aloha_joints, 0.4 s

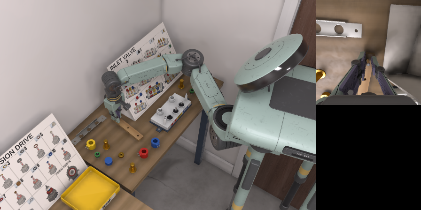R joints 54 103 -90 99 -79 91 -121, 736 -54 797, -1 -7 -100, -26 -96 7, 14. Torso joints 548. Base. Camera 175 967 2178, 22 -63 -75, -94 -35 2
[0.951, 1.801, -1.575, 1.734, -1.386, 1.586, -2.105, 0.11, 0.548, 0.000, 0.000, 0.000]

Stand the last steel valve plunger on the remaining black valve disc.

[0.951, 1.801, -1.575, 1.734, -1.386, 1.586, -2.105, 0.00, 0.548, 0.000, 0.000, 0.000]
